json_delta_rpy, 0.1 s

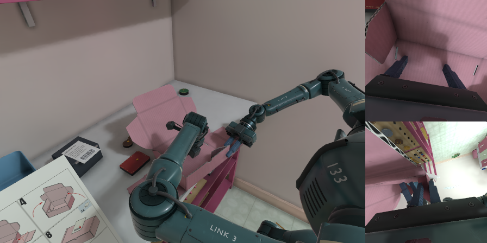R 408 -113 812, 14 89 -43, -99 15 -1, 16. L 523 4 797, 27 -4 -96, -16 -99 0, 90. Base. Camera 181 413 1359, 52 -62 -58, -78 -63 -2

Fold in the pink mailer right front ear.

{"right": {"position": {"x": -1.5, "y": 2.4, "z": -0.2}, "grip": 0.07}}
